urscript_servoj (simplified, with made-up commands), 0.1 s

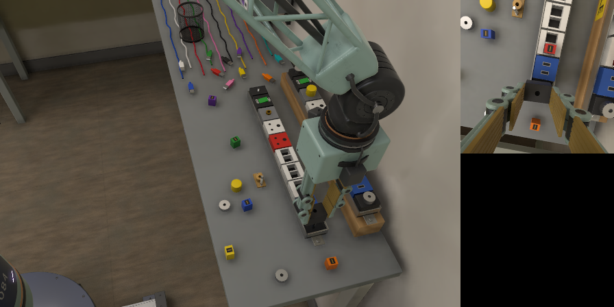R joints 6 39 98 0 45 81, 818 -85 92, -2 0 -100, 100 5 -2, 43. Torso joints 28. Base. Camera 532 -459 817, 16 60 -78, 97 -25 1
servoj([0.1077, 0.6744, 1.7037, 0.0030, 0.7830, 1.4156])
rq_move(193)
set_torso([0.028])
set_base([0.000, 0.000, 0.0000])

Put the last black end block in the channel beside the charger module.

servoj([0.1082, 0.6801, 1.7030, -0.0011, 0.7543, 1.4600])
rq_move(206)
